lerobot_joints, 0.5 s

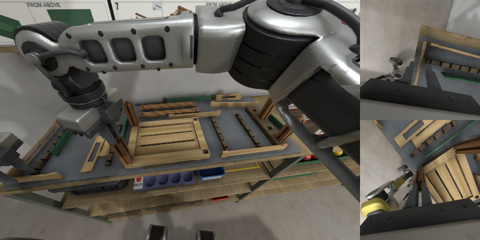R joints 108 -22 -92 73 -71 87 14, 302 198 169, 0 0 -100, 99 -16 0, 9. L joints 109 116 -108 129 -107 99 114, 221 486 76, -4 19 -98, 98 19 0, 29. Torso joints 410. Base. Camera 121 6 427, 71 6 -70, 8 -100 0
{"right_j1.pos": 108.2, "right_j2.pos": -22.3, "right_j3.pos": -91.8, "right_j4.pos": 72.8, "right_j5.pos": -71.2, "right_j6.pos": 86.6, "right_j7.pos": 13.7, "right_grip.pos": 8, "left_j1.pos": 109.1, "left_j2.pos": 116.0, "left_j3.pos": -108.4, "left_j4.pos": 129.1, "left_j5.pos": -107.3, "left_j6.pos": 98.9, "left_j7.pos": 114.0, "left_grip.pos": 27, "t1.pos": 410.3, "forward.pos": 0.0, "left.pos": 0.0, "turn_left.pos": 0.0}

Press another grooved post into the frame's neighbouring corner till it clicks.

{"right_j1.pos": 106.9, "right_j2.pos": -22.5, "right_j3.pos": -93.2, "right_j4.pos": 73.1, "right_j5.pos": -72.0, "right_j6.pos": 85.4, "right_j7.pos": 13.9, "right_grip.pos": 0, "left_j1.pos": 109.1, "left_j2.pos": 115.8, "left_j3.pos": -108.4, "left_j4.pos": 128.8, "left_j5.pos": -107.2, "left_j6.pos": 98.9, "left_j7.pos": 113.9, "left_grip.pos": 27, "t1.pos": 409.3, "forward.pos": 0.0, "left.pos": 0.0, "turn_left.pos": 0.0}
